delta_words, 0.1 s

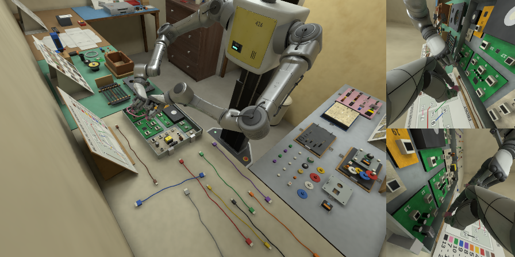R -287 693 742, -55 67 -51, 66 -4 -75, 0, tips 17 41 134, 17 66 135, 7 48 68, -11 46 60. L -182 639 649, -53 72 -44, 66 2 -75, 3, tips 16 -36 135, 17 -61 135, 7 -49 67, -11 -47 60. Base. Camera 760, 5 74 67, 100 -7 0

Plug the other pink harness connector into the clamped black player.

R down 10 away 1 tipaway 0 close 1t505539479i508461480m500500500r500500500 L down 5 tipaway 0 close 3t507478493i505523490m500500500r500500499 B500500500
